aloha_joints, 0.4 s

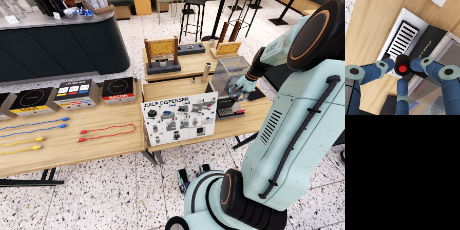R joints 33 25 98 7 50 -37, 407 -266 193, -1 3 -100, 100 -1 -1, 28, tips 0 -22 147, 18 11 147, -20 12 147. Torso joints 247. Base. Camera 40 197 739, 50 -10 -86, -19 -98 0
[0.572, 0.437, 1.719, 0.130, 0.881, -0.645, 0.20, 0.000, -0.022, 0.147, 0.018, 0.011, 0.147, -0.020, 0.012, 0.147, 0.247, 0.000, 0.000, 0.000]

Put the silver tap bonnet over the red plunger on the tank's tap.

[0.574, 0.427, 1.723, 0.133, 0.882, -0.648, 0.19, 0.000, -0.022, 0.147, 0.018, 0.010, 0.147, -0.019, 0.011, 0.147, 0.247, 0.000, 0.000, 0.000]
